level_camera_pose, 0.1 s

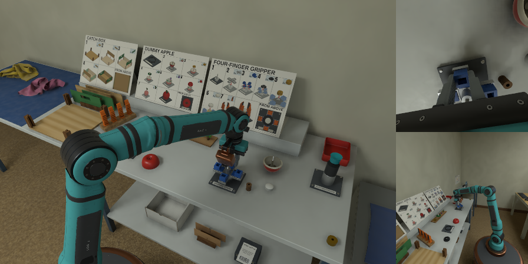R 125 828 855, 0 100 0, 88 0 -47, 26. Base. Camera 891, -2 61 79, 100 3 0
R531707464500600500588500453026 B500500500

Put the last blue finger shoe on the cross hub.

R531707464500600500588500453041
